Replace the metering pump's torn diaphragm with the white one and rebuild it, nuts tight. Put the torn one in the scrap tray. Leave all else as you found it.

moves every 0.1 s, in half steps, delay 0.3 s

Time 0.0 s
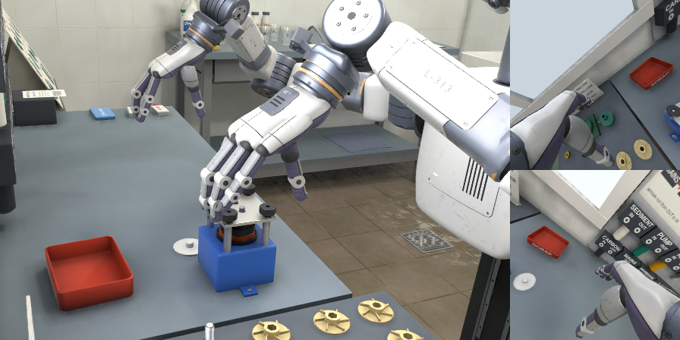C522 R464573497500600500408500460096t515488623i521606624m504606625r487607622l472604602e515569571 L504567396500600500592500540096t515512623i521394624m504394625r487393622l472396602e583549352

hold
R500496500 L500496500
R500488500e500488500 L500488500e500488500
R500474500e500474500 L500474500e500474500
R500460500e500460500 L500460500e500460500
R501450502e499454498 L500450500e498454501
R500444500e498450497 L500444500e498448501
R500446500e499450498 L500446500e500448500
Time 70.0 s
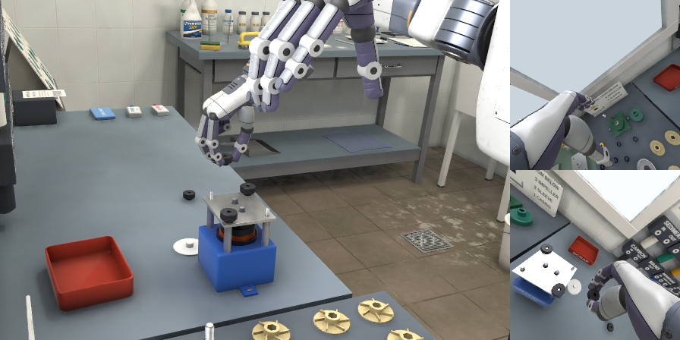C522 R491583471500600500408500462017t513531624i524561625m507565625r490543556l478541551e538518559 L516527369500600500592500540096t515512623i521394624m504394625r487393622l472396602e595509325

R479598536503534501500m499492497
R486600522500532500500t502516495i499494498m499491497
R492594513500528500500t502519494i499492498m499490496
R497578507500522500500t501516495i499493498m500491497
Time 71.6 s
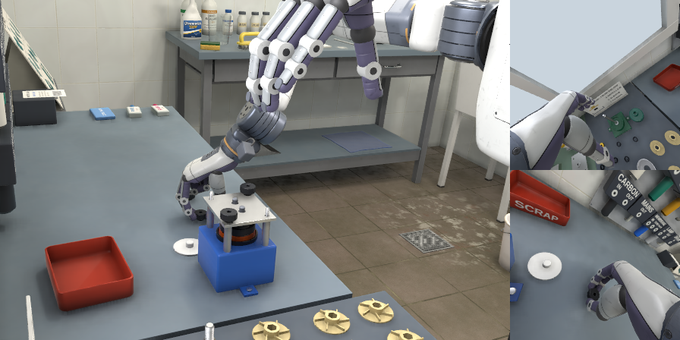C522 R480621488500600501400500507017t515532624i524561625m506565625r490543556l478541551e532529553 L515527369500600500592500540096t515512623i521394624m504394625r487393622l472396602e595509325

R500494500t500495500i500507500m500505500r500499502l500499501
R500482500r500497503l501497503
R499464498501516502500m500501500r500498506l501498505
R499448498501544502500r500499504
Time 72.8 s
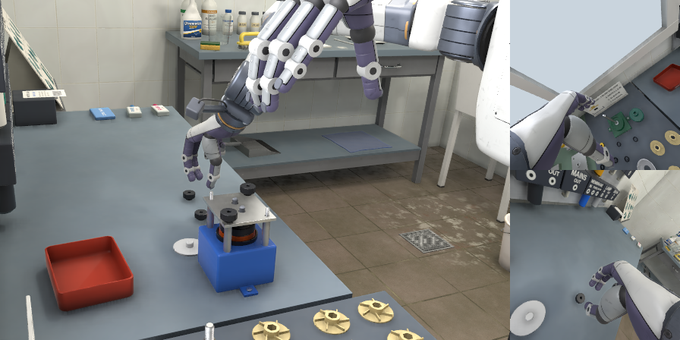C522 R481599486500600499441501581030t515525624i524569625m506570625r490540563l479539557e523525540 L515527369500600500592500540096t515512623i521394624m504394625r487393622l472396602e595509326

R516458431502614499500e482452399
R519472424500614500500e487486420
R519482422500616500500e488506436
R520494419499616498500
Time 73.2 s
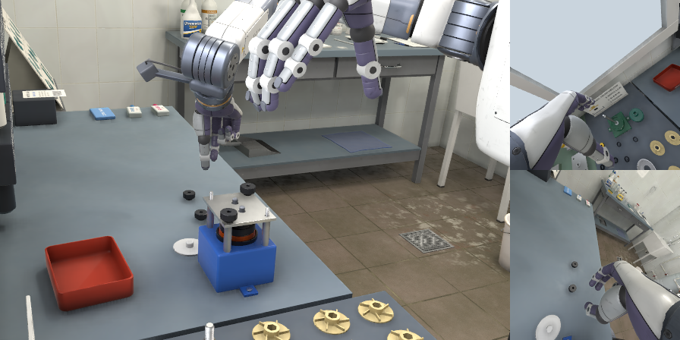C522 R484586476500600499517501599030t515525624i524569625m506570625r490540566l478539559e515513519 L515527369500600500592500540096t515512623i521394624m504394625r487393622l472396602e595509326

R520500419499614498500
R520502419498614501500
R520500419498616501500
R521500421497616499500
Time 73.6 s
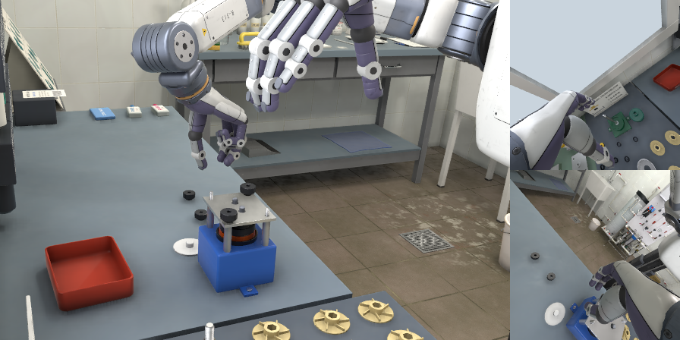C522 R488582461500600500582500557030t515525624i524569625m506570625r490540566l478539559e513512506 L515527369500600500592500540096t515512623i521394624m504394625r487393622l472396602e595509326

R520502423497612499500
R519504424497608499500
R514510439497590499500
R508518466497562499500
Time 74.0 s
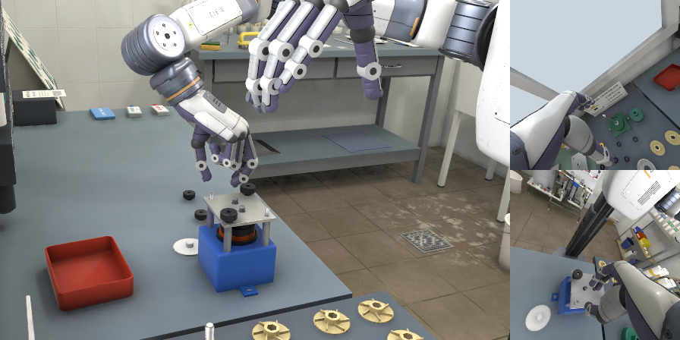C522 R492582444499600501598501482030t515525624i524569625m506570625r490540566l478539559e513515508 L515527369500600500592500540096t515512623i521394624m504394625r487393622l472396602e595509325

R503518486498534501500
hold
R500508500
R498516501
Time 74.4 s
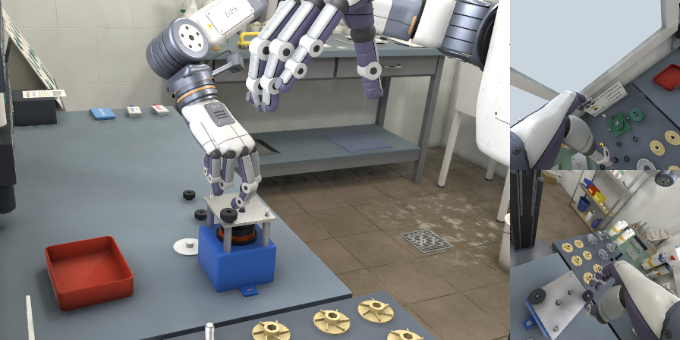C522 R495584433500600500570500429030t515525624i524569625m506570625r490540566l478539559e514515515 L516527369500600500592500540096t515512623i521394624m504394625r487393622l472396602e595509325

R500524500
R500526500
R500520500
hold
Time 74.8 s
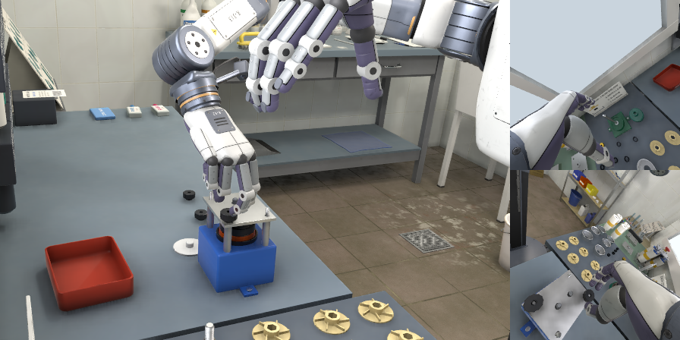C522 R495586432500600500566500425030t515525624i524569625m506570625r490540566l478539559e514515516 L515527369500600500592500540096t515512623i521394624m504394625r487393622l472396602e595509325

hold
R500500500
hold
Rt500505500i499495500m500495500
